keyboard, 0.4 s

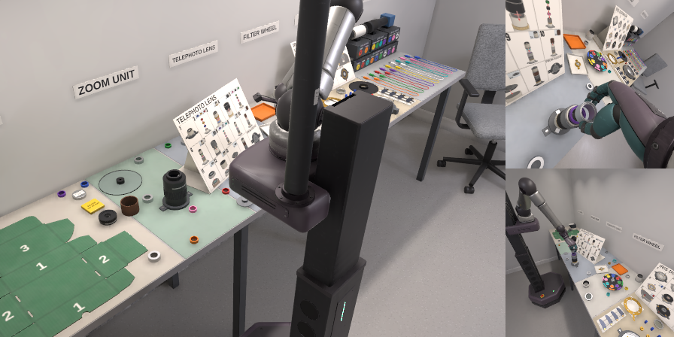R 142 873 1500, 0 100 0, 23 0 97, 37, tips 15 20 124, 24 72 126, 7 71 125, -10 43 56, -22 42 51. Base. Camera 1056, 2 57 82, 100 -3 0

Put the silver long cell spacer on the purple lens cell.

> f4 x15
